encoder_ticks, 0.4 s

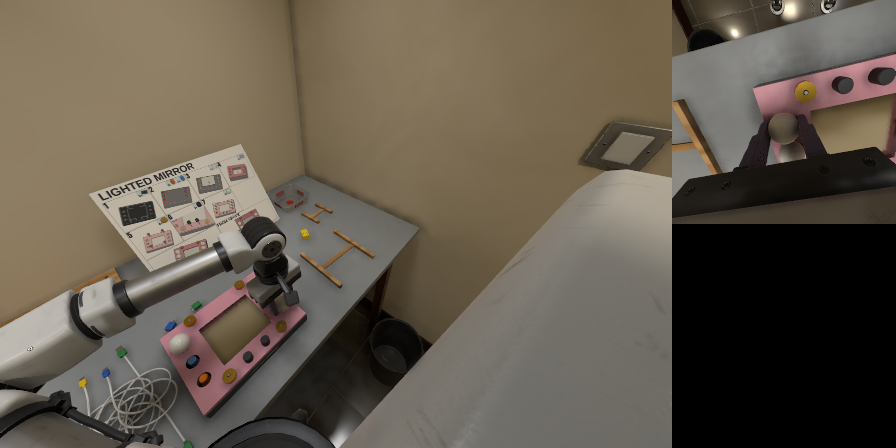R joints -44 95 87 134 85 89 78, 559 -135 57, 0 0 -100, -20 98 0, 38. Torso joints 574. Base. Head -38 40. Camera 237 -52 575, 60 -47 -65, -62 -79 0
1546,3123,3042,3571,3017,3059,2941,38,574,0,0,2048,1615,2508

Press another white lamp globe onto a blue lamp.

1547,3118,3057,3571,3031,3052,2940,28,574,0,0,2048,1615,2508
